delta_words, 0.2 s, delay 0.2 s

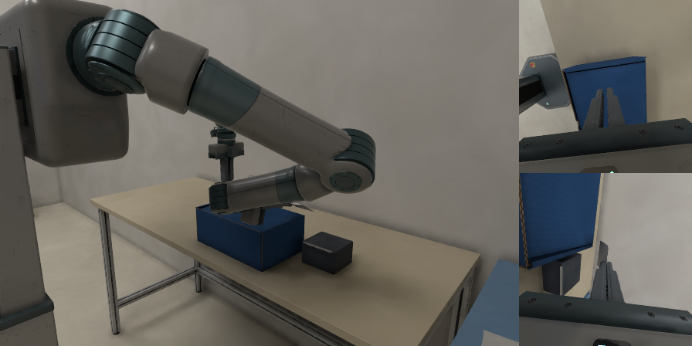R 85 323 1000, 68 26 69, 18 -97 19, 0. L -116 337 1202, 0 100 0, 70 0 72, 8. Base. Camera 528, 0 23 97, 100 0 0

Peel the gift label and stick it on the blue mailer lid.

R left 65 away 47 tipaway 0 open 1 L right 22 down 1 away 15 tipaway 0 open 3 B500500500
